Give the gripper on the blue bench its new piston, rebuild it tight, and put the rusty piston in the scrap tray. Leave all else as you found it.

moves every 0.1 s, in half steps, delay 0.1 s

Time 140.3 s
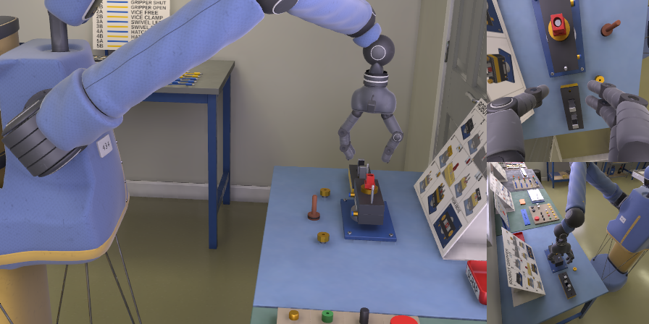C520 R582636642498600499405498532068t500454677i515545678m485545678e510522559

R508530604502478498500
R507528598502478498500
R505522580502482496500e508522570
R502514556502488496500e504516548
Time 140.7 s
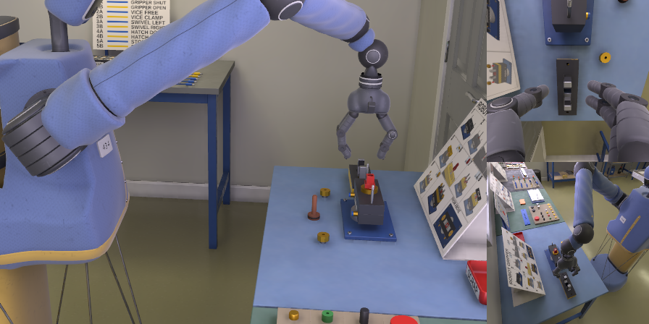C520 R584643665499600499401499515068t500454677i515545678m485545678e514529581

R501506530502494498500e505512526
R499502510
hold
hold
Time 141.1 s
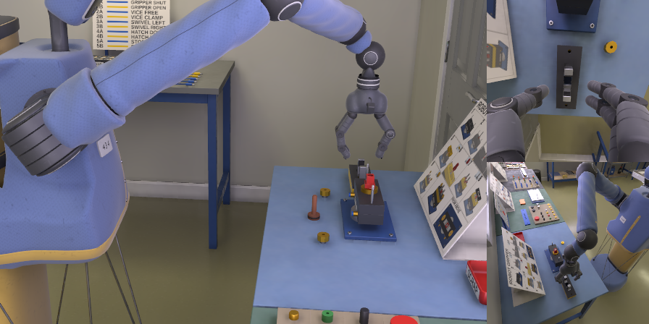C520 R584645668500600500401500512068t500454677i515545678m485545678e514529585

hold
R498528502
R498558500
R498574500
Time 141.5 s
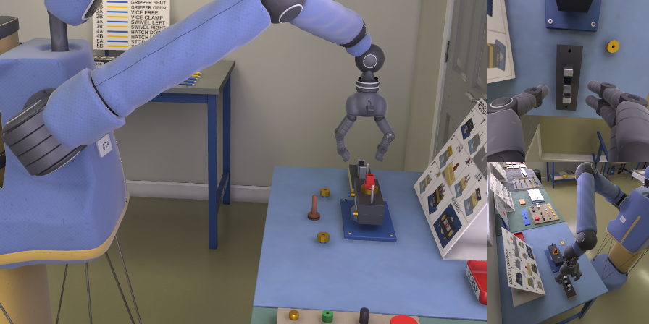C520 R584651669500600500401500512068t500454677i515545678m485545678e516533584

R500568500
R498552500
R498534502
R496520502
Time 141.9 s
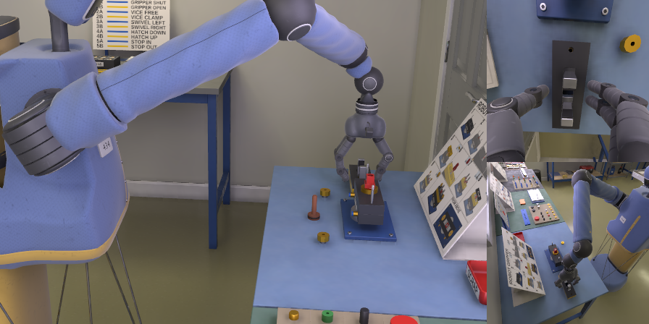C520 R584663668500600500401500512068t500454677i515545678m485545678e520540584

R496514502
R498506500
hold
hold
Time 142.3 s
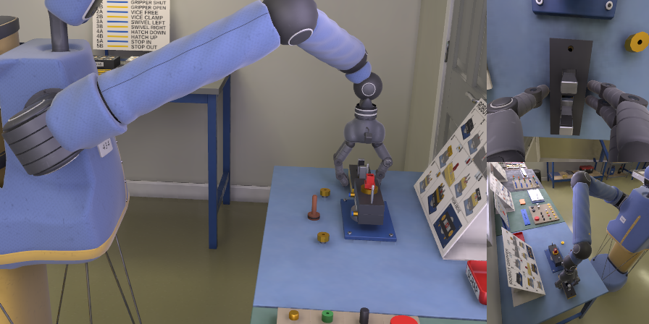C520 R584665668500600500401500512068t500454677i515545678m485545678e520541583

R498496502t500504500i500496500m500496500
Rt500505500i500495500m500495500
Rt500505500i500495500
Rt500505500i500495500m500495500
Rt500505500i500495500m500495500
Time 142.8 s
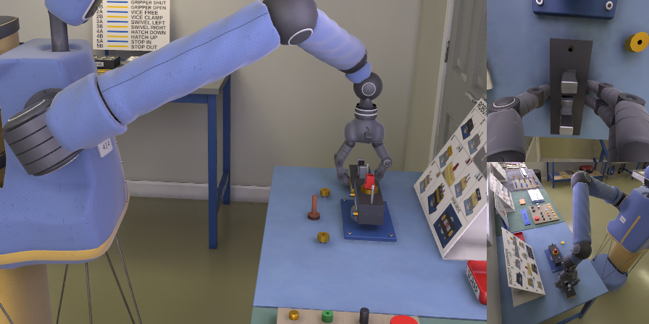C520 R584665668500600500401500512059t500459677i515540678m485541678e520541583

Rt500501500i500494500m500495500
Rt500501500i500499500m500500501
Rt500510498i500493498m500494499
Rt500520495i500486497m500487497
Rt500526492i500480495m500481495
hold
Rt500526492i500479495m500481495
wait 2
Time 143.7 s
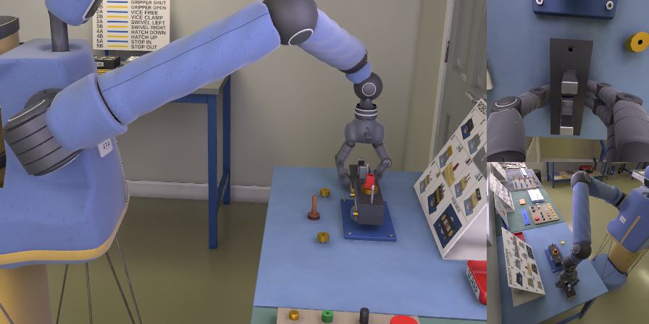C520 R584665668500600500401500512052t500462676i515537678m485537678e520541583

R498494502
R498490502
R498484500
R498474500e492488503
R498448500e486474504
R496424496e480464500
R497398488e475454493
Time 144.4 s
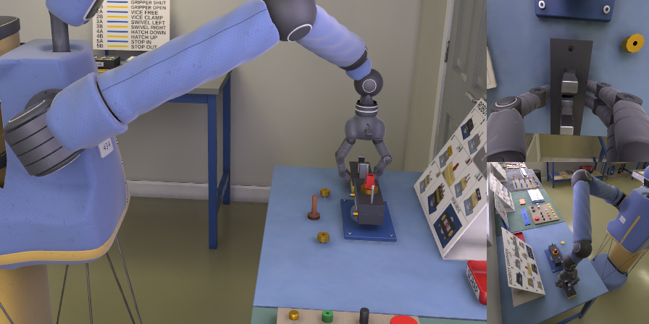C520 R584661668500600500401500512052t500462676i515537678m485537678e519538583

R496390478e470448487
R494390462e467444478
R490404449500500500500e470448465
R490416431e472454449
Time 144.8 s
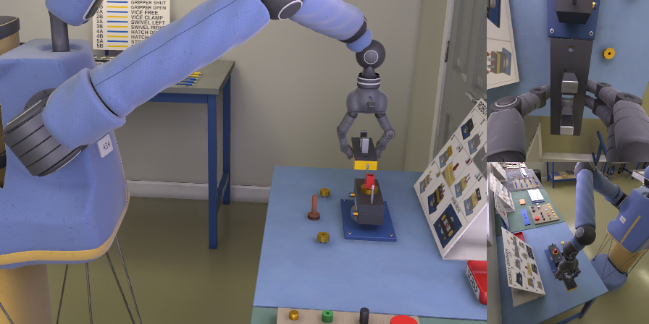C520 R584641663500600500401500512052t500462676i515537678m485537678e512526579

R486430417e473460439
R485452407e476470430
R487468401e479476424
R486484399e483486421
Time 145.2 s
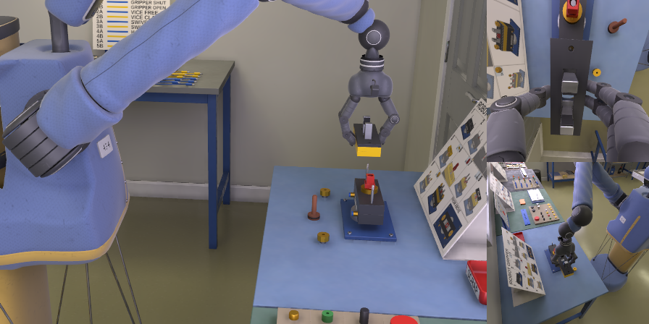C520 R581627644501600501401500512052t500462676i515537678m485537678e505516559

R484494399e485492419
R484504399498500500500e485500421
R485510405e485504425
R487512423e489506441
